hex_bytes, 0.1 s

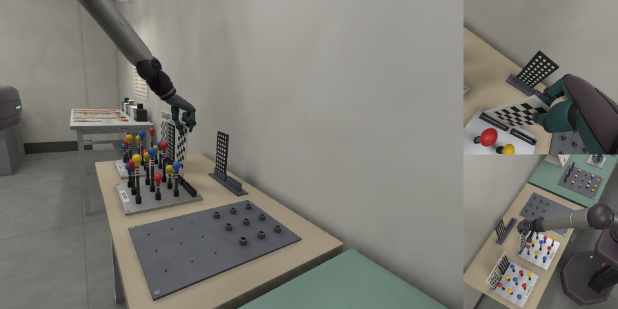R -166 166 849, 3 100 1, 84 -3 53, 0, tips 15 40 125, 22 54 126, 7 55 125, -10 43 56, -22 42 51. Base. Camera 1208, 2 27 96, 100 -8 0

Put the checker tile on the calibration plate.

7FB7F682C800800800FFF800800800800800800800800800800800800800800800800800800
